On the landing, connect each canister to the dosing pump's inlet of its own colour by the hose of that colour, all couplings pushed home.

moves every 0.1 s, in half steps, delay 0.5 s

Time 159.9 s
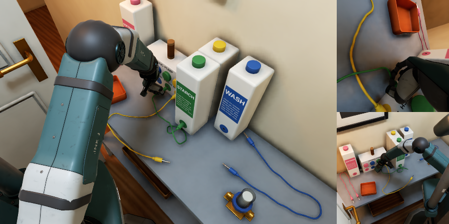C553 R488680408558582501438543565000t519538605i522552607m507544569e465562330

R517494520
R509494513500502500500t501516491
hold
hold
R506494513
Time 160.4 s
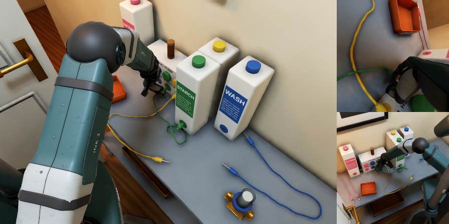C553 R488681408558582501437544565000t519538604i520552606m507544564e465563330

hold
R510494515
R514494517
R516494521
R517494522
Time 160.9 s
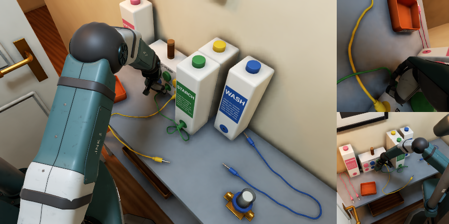C553 R490681409558582500438544565000t519538605i520553606m507545563e466563330

hold
R512494518
R503492508503500501500
R494492499t501515492i503486492
R494494499t500508496i501494496m500500503
